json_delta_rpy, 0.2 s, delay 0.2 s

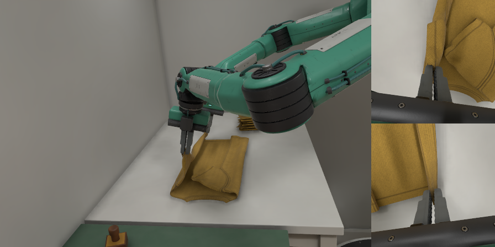R 693 -29 837, 25 5 -97, 95 18 25, 6. L 636 288 892, 23 4 -97, -95 -18 -23, 4. Base. Camera 242 1090 1259, 41 -86 -31, -91 -39 -12

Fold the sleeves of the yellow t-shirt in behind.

{"right": {"position": {"x": -6.9, "y": -1.5, "z": -3.6}, "rotation": {"roll": 0.7, "pitch": -3.4, "yaw": 0.0}, "grip": 0.07}, "left": {"position": {"x": -16.1, "y": -2.0, "z": -10.6}, "rotation": {"roll": 0.6, "pitch": -3.3, "yaw": -0.1}, "grip": 0.01}}
